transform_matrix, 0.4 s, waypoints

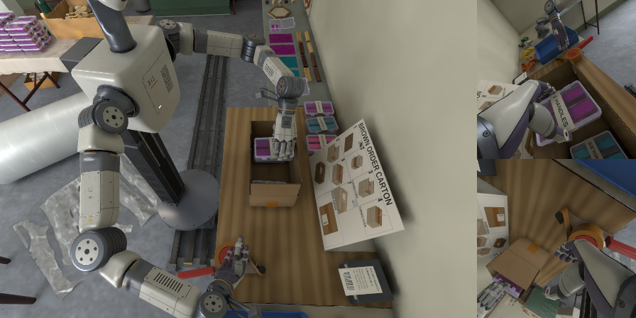R 504 -394 972, 1 100 -2, 12 -2 -99, 70, tips 15 4 124, 21 89 125, 4 89 125, -12 90 122, -27 89 109. L 546 -25 1016, -13 -2 -99, -21 98 1, 86, tips 15 4 125, 21 -98 126, 4 -98 125, -13 -97 122, -27 -95 107. Base. Camera 571 -569 1719, -18 54 -82, 97 24 -5
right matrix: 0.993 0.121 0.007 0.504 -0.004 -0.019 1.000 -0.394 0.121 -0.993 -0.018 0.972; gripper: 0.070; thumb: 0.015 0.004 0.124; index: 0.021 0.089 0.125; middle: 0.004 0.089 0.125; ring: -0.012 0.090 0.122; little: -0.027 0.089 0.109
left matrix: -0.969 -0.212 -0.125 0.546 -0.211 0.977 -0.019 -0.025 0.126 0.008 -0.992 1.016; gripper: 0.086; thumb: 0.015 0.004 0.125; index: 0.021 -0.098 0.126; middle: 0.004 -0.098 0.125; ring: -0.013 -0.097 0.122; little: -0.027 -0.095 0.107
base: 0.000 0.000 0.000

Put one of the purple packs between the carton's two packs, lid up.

right matrix: 0.993 0.121 0.007 0.504 -0.004 -0.019 1.000 -0.395 0.121 -0.992 -0.018 0.972; little: -0.028 0.092 0.108
left matrix: -0.969 -0.212 -0.124 0.545 -0.211 0.977 -0.020 -0.025 0.125 0.007 -0.992 0.915; gripper: 0.071; thumb: 0.016 -0.014 0.126; index: 0.021 -0.087 0.127; middle: 0.004 -0.093 0.125; ring: -0.012 -0.094 0.122
base: 0.000 0.000 -0.001
